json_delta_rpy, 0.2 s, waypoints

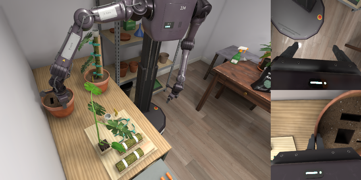R 219 -730 920, 1 -5 -100, -94 -33 1, 5. L 140 167 667, -26 9 -96, -44 88 20, 110. Base. Camera 928 -561 1665, -67 29 -68, 33 94 8

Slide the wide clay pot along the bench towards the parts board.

{"right": {"position": {"x": 33.0, "y": 6.9, "z": 2.7}, "rotation": {"roll": -0.4, "pitch": 0.1, "yaw": -0.5}, "grip": 0.00}, "left": {"position": {"x": 0.3, "y": 0.5, "z": -0.2}, "rotation": {"roll": 0.0, "pitch": -0.1, "yaw": 0.0}}}
